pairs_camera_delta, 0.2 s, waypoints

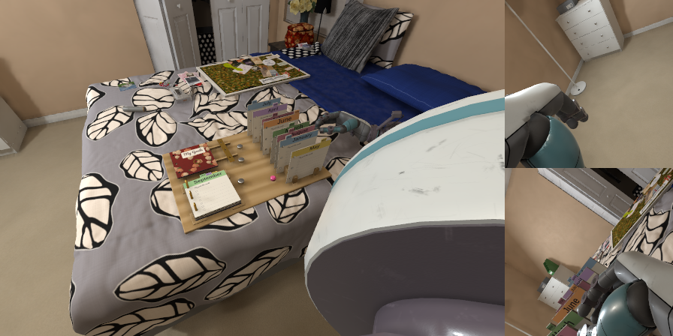R 249 -145 805, -94 24 -23, -33 -65 69, 10, tips 21 43 153, 34 73 154, 9 73 155. L -712 201 113, 0 71 71, 87 35 -35, 119, tips 22 14 152, 30 -130 154, 6 -130 154. Base. Head -60 45. Camera 1297, 0 -71 -71

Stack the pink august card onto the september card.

R: position x=-3 y=+10 z=+9 rotation rx=+1.3 ry=-0.9 rz=-0.2 grip=-1 thumb thumb_x=+0 thumb_y=+0 thumb_z=+0 middle middle_x=+0 middle_y=+0 middle_z=+0 | L: position x=+0 y=+0 z=+0 | base forward=+0 left=+0 turn_left=+0.0 | head pan=+0.1 tilt=+0.0
